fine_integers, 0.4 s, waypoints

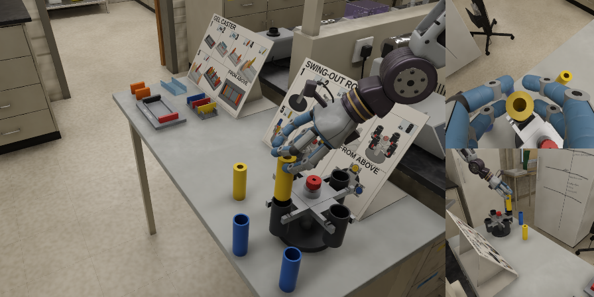R 772 27 266, 71 0 -70, 0 -100 1, 9, tips 18 -14 143, 18 11 143, -18 23 146, -18 -23 146. Base. Camera 792 602 680, 14 -80 -58, -99 -17 0
77239,2724,26597,28935,125,12040,915,1838,-1432,14326,1842,1083,14262,-1842,2293,14592,-1842,-2323,14619,0,0,0

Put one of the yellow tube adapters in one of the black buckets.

77278,2696,26616,28958,113,12016,115,1838,-1131,14226,1842,553,14042,-1842,489,13990,-1842,-511,14015,5,-12,-1
